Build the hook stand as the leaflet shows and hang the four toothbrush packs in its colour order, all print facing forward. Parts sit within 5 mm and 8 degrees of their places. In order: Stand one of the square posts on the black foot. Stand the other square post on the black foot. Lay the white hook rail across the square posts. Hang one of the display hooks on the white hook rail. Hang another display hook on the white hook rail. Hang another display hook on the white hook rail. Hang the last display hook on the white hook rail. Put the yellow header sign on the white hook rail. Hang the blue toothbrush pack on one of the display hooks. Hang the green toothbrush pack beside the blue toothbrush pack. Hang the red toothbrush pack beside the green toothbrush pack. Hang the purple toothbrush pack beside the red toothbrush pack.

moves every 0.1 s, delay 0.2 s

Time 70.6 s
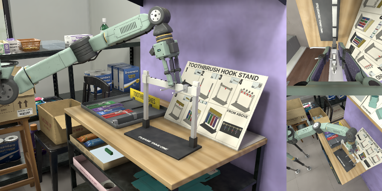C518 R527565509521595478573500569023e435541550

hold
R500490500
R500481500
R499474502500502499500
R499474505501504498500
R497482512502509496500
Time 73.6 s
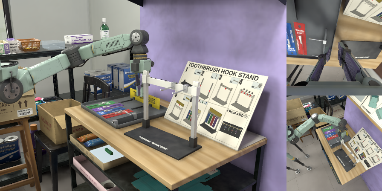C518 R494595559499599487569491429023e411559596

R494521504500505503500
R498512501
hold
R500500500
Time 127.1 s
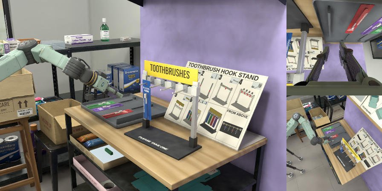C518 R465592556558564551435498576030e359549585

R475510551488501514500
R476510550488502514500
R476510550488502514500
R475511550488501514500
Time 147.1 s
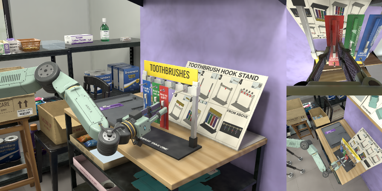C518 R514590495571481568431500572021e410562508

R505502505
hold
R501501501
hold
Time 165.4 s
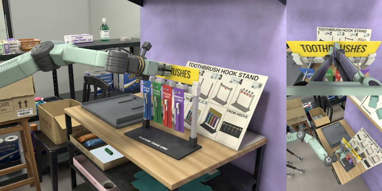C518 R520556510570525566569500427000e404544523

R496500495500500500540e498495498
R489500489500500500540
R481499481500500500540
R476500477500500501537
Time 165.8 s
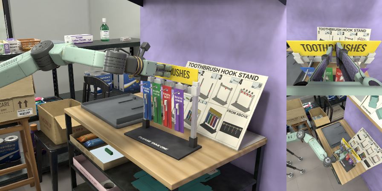C518 R518556508570525566569500427018e403542523

R476500478
R476500478
R478500478
R481500481
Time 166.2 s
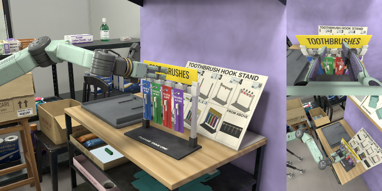C518 R509556500571525566568500427050e401539523

R485500485
R491500492
hold
R500501500
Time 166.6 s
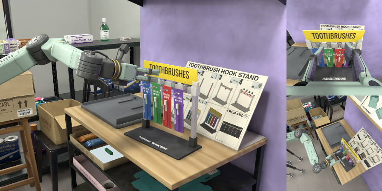C518 R500556492571525566568501427060e401537522

hold
hold
hold
hold
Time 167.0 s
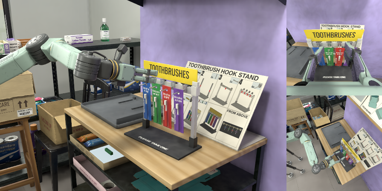C518 R500556492570526566569501427060e401537522

hold
hold
hold
hold
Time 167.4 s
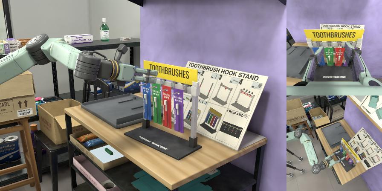C518 R500556492570526566569501427060e401537522

hold
hold
hold
hold
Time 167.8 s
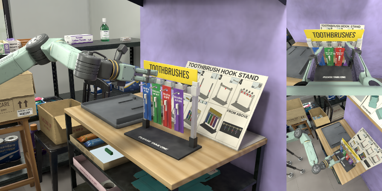C518 R500556492570526566569501427060e401537522

done
